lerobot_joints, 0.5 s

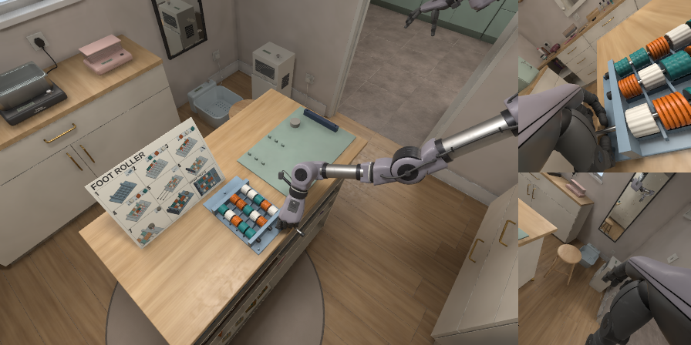R joints -30 114 127 40 -34 81, 487 -386 1201, 0 0 -100, 100 0 0, 96, tips 15 -12 123, 26 105 124, 5 106 125, -16 106 122, -40 102 103. L joints 27 22 36 -18 -70 101, 452 608 870, -1 0 -100, 26 -97 0, 7, tips 15 -31 108, 22 -61 109, 5 -43 72, -11 -40 63, -27 -38 57. Torso joints 782. Base. Camera 228 1024 1837, 38 -44 -81, -76 -65 0
{"right_j1.pos": -30.3, "right_j2.pos": 113.8, "right_j3.pos": 126.6, "right_j4.pos": 39.7, "right_j5.pos": -33.6, "right_j6.pos": 80.9, "right_grip.pos": 100, "right_thumb_x.pos": 15.0, "right_thumb_y.pos": -12.1, "right_thumb_z.pos": 123.1, "right_index_x.pos": 25.9, "right_index_y.pos": 105.4, "right_index_z.pos": 124.4, "right_middle_x.pos": 5.0, "right_middle_y.pos": 106.3, "right_middle_z.pos": 125.3, "right_ring_x.pos": -16.1, "right_ring_y.pos": 106.2, "right_ring_z.pos": 121.7, "right_little_x.pos": -39.7, "right_little_y.pos": 102.0, "right_little_z.pos": 103.2, "left_j1.pos": 27.3, "left_j2.pos": 22.2, "left_j3.pos": 36.4, "left_j4.pos": -18.5, "left_j5.pos": -69.7, "left_j6.pos": 100.9, "left_grip.pos": 7, "left_thumb_x.pos": 15.0, "left_thumb_y.pos": -30.5, "left_thumb_z.pos": 107.8, "left_index_x.pos": 22.2, "left_index_y.pos": -61.0, "left_index_z.pos": 109.3, "left_middle_x.pos": 5.0, "left_middle_y.pos": -43.3, "left_middle_z.pos": 71.7, "left_ring_x.pos": -11.4, "left_ring_y.pos": -40.0, "left_ring_z.pos": 63.5, "left_little_x.pos": -27.2, "left_little_y.pos": -38.0, "left_little_z.pos": 56.8, "t1.pos": 782.0, "forward.pos": 0.0, "left.pos": 0.0, "turn_left.pos": 0.0}

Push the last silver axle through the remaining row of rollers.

{"right_j1.pos": -30.2, "right_j2.pos": 113.7, "right_j3.pos": 126.7, "right_j4.pos": 39.7, "right_j5.pos": -33.6, "right_j6.pos": 80.8, "right_grip.pos": 100, "right_thumb_x.pos": 15.0, "right_thumb_y.pos": -12.0, "right_thumb_z.pos": 123.1, "right_index_x.pos": 25.9, "right_index_y.pos": 105.4, "right_index_z.pos": 124.5, "right_middle_x.pos": 5.0, "right_middle_y.pos": 106.3, "right_middle_z.pos": 125.3, "right_ring_x.pos": -16.1, "right_ring_y.pos": 106.2, "right_ring_z.pos": 121.8, "right_little_x.pos": -39.7, "right_little_y.pos": 102.0, "right_little_z.pos": 103.2, "left_j1.pos": 20.3, "left_j2.pos": 24.0, "left_j3.pos": 49.9, "left_j4.pos": -15.2, "left_j5.pos": -74.8, "left_j6.pos": 97.2, "left_grip.pos": 7, "left_thumb_x.pos": 15.0, "left_thumb_y.pos": -29.8, "left_thumb_z.pos": 107.7, "left_index_x.pos": 21.8, "left_index_y.pos": -61.1, "left_index_z.pos": 109.3, "left_middle_x.pos": 5.0, "left_middle_y.pos": -43.5, "left_middle_z.pos": 74.3, "left_ring_x.pos": -11.4, "left_ring_y.pos": -40.2, "left_ring_z.pos": 65.4, "left_little_x.pos": -27.1, "left_little_y.pos": -37.8, "left_little_z.pos": 59.5, "t1.pos": 782.0, "forward.pos": 0.0, "left.pos": -0.2, "turn_left.pos": 0.0}
